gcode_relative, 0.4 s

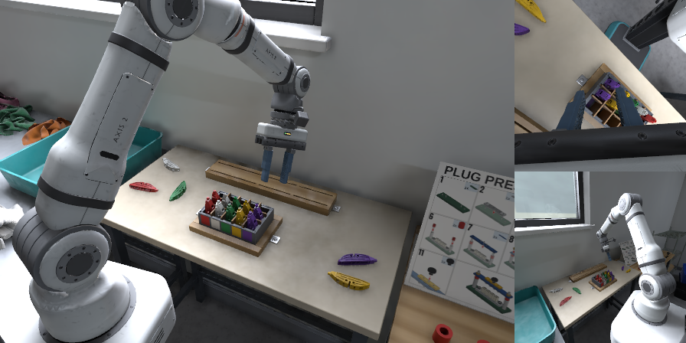R 450 -238 178, -46 3 -89, -57 76 32, 40. Base. Camera -243 -420 688, 78 25 -57, 31 -95 0

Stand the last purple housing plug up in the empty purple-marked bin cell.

G91 G1 X-14.9 Y-83.4 Z-30.1 A6.4 B-12.2 C25.1 S39.8
